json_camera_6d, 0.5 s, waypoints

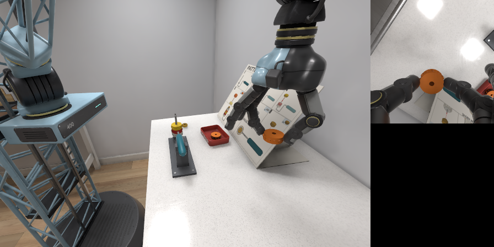R 203 16 378, 6 88 47, -72 -28 63, 39, tips 0 -33 176, 30 96 176, 0 29 178, -30 101 174. Base. Camera 404, -6 -88 -47
{"arm": {"position": [0.203, 0.016, 0.378], "rotation": [-0.690, 0.377, -0.618, -0.721, -0.285, 0.631], "gripper": 0.039, "thumb": [0.000, -0.033, 0.176], "index": [0.030, 0.096, 0.176], "middle": [0.000, 0.029, 0.178], "ring": [-0.030, 0.101, 0.174]}, "base": [0.000, 0.000, 0.000]}

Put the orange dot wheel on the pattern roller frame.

{"arm": {"position": [0.122, -0.025, 0.458], "rotation": [-0.670, 0.381, -0.638, -0.741, -0.282, 0.609], "gripper": 0.024, "thumb": [0.000, -0.022, 0.173], "index": [0.030, 0.095, 0.176], "middle": [0.000, 0.011, 0.173], "ring": [-0.030, 0.095, 0.176]}, "base": [0.000, 0.000, 0.000]}
